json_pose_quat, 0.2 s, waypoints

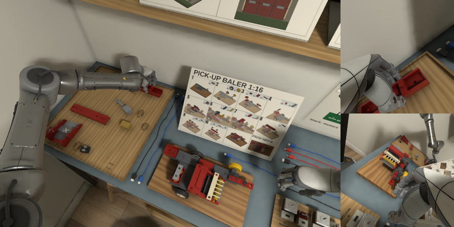R 633 -249 148, 0 1 -100, -23 97 1, 40, tips 14 23 134, 25 79 135, 6 79 135, -11 79 131. L 742 485 33, -12 -3 -99, -97 -21 12, 34, tips 14 -25 134, 26 -75 135, 6 -76 135, -11 -44 65. Base. Camera 274 -42 852, 42 35 -84, 61 -79 -2
{"right": {"position": [0.633, -0.249, 0.148], "rotation": [0.001, 0.117, -0.993, -0.003], "gripper": 0.040, "thumb": [0.014, 0.023, 0.134], "index": [0.025, 0.079, 0.135], "middle": [0.006, 0.079, 0.135], "ring": [-0.011, 0.079, 0.131]}, "left": {"position": [0.742, 0.485, 0.033], "rotation": [0.050, 0.778, -0.625, -0.036], "gripper": 0.034, "thumb": [0.014, -0.025, 0.134], "index": [0.026, -0.075, 0.135], "middle": [0.006, -0.076, 0.135], "ring": [-0.011, -0.044, 0.065]}, "base": [0.000, 0.000, 0.000]}

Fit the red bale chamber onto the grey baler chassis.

{"right": {"ring": [-0.011, 0.080, 0.131]}, "left": {"position": [0.718, 0.472, 0.051], "rotation": [0.044, 0.727, -0.684, -0.042], "gripper": 0.019, "thumb": [0.017, -0.056, 0.124], "index": [0.024, -0.059, 0.131], "middle": [0.006, -0.061, 0.130], "ring": [-0.011, -0.045, 0.062]}}
